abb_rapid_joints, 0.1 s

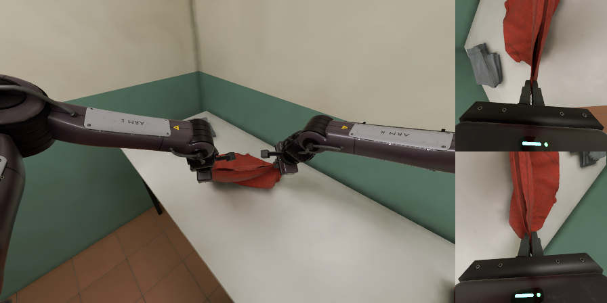R joints 109 37 -119 93 -48 -10 45, 651 -165 182, 54 9 -84, 82 15 55, 3. L joints 115 22 -124 99 -60 -14 85, 603 112 182, 54 9 -84, -82 -15 -55, 3. Torso joints 737. Base. Head 3 39. Camera 143 4 659, 77 4 -63, 5 -100 0
T_ROB_R: MoveAbsJ [108.6,37.3,-119.1,92.7,-48.2,-10.1,44.6], vmax, fine, tool0;
T_ROB_R: g_MoveTo 3.2;
T_ROB_L: MoveAbsJ [114.6,21.6,-123.6,98.6,-59.6,-14.4,84.8], vmax, fine, tool0;
T_ROB_L: g_MoveTo 2.5;
Set_torso [737.1];
Set_base [0.0,0.0,0.0];
Set_head [3.0,39.1];

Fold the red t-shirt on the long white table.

T_ROB_R: MoveAbsJ [107.0,41.9,-120.4,98.4,-45.5,-14.3,43.9], vmax, fine, tool0;
T_ROB_R: g_MoveTo 5.9;
T_ROB_L: MoveAbsJ [112.2,20.3,-123.8,102.1,-60.3,-18.9,89.4], vmax, fine, tool0;
T_ROB_L: g_MoveTo 0.1;
Set_base [-0.2,-0.2,0.0];
Set_head [2.8,39.2];
